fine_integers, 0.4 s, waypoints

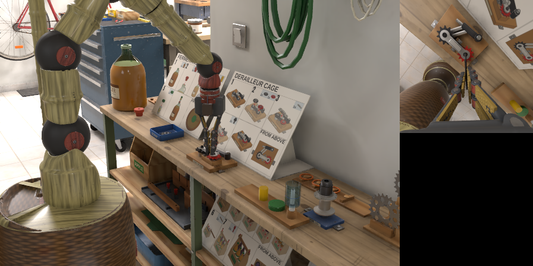R 471 189 93, 1 -1 -100, 91 -41 1, 3. Base. Camera 155 -1301 708, 17 92 -35, 98 -19 -1
47107,18924,9330,26244,17030,-21,333,0,0,0

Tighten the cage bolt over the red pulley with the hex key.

47444,18860,9922,25475,18158,-38,1,-3,-6,0
